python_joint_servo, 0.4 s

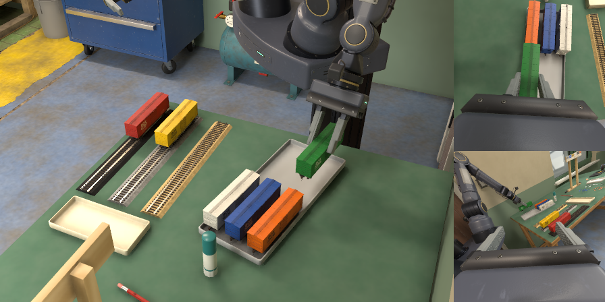R joints 15 47 1 90 54 88 60, 468 -95 218, -18 98 -9, 95 15 -29, 110. L joints 113 13 53 126 55 1 85, 280 534 107, 47 28 -84, 51 -86 0, 35. Torso joints 521. Camera 804 1246 767, -32 -72 -62, -91 41 -1
right.servo_j([0.265, 0.812, 0.015, 1.564, 0.946, 1.538, 1.040])
right.gripper.move(0.110)
left.servo_j([1.975, 0.232, 0.933, 2.206, 0.963, 0.009, 1.489])
left.gripper.move(0.035)
torso.move(0.521)

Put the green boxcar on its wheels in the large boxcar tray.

right.servo_j([0.266, 0.812, 0.015, 1.563, 0.946, 1.539, 1.039])
left.servo_j([2.013, 0.508, 1.032, 2.205, 0.859, -0.228, 1.439])
left.gripper.move(0.031)
